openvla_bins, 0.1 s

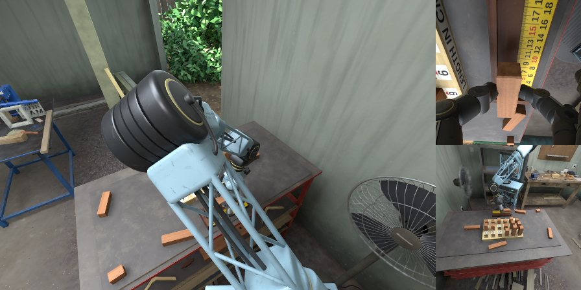R 16 233 842, -31 82 48, 52 56 -64, 25, tips 0 -26 175, 30 101 174, 0 22 177, -30 95 176. Base. Camera 823, 0 -76 -65

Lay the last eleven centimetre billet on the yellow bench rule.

128 132 132 128 128 128 17 128 128 128 128 128 128 128 128 128 128 128 128 128 128 128
